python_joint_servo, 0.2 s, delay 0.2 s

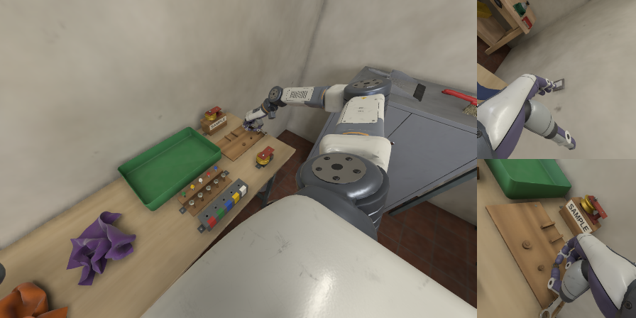R joints 65 84 -89 75 129 -43 -62, 485 -572 46, -1 0 -100, 87 50 -1, 2, tips 18 35 106, 18 58 108, 7 45 63, -10 42 56, -22 41 51. L joints 72 2 23 128 -37 -98 79, 468 480 592, 98 19 9, 16 -94 29, 96, tips 15 12 123, 21 -106 124, 4 -106 125, -13 -107 122, -28 -104 102. Torso joints 689. Base. Head -47 51. Camera 102 -56 595, 43 -47 -77, -73 -68 0
right.servo_j([1.140, 1.475, -1.556, 1.302, 2.255, -0.747, -1.081])
right.gripper.move(0.002)
right.move_thumb(0.018, 0.035, 0.106)
right.move_index(0.018, 0.058, 0.108)
right.move_middle(0.007, 0.045, 0.063)
right.move_ring(-0.010, 0.042, 0.056)
right.move_little(-0.022, 0.041, 0.051)
left.servo_j([1.258, 0.033, 0.400, 2.241, -0.649, -1.716, 1.370])
left.gripper.move(0.096)
left.move_thumb(0.015, 0.012, 0.123)
left.move_index(0.021, -0.106, 0.124)
left.move_middle(0.004, -0.106, 0.125)
left.move_ring(-0.013, -0.107, 0.122)
left.move_little(-0.028, -0.104, 0.102)
torso.move(0.689)
base.move(0.000, 0.000, 0.000)
head.move(-0.824, 0.884)

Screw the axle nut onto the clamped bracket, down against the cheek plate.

right.servo_j([1.223, 1.404, -1.590, 1.186, 2.334, -1.272, -1.769])
right.gripper.move(0.000)
right.move_thumb(0.018, 0.040, 0.104)
right.move_index(0.019, 0.052, 0.105)
right.move_middle(0.007, 0.044, 0.062)
right.move_ring(-0.011, 0.042, 0.057)
right.move_little(-0.021, 0.041, 0.052)
left.servo_j([1.262, 0.035, 0.398, 2.236, -0.651, -1.717, 1.371])
torso.move(0.687)
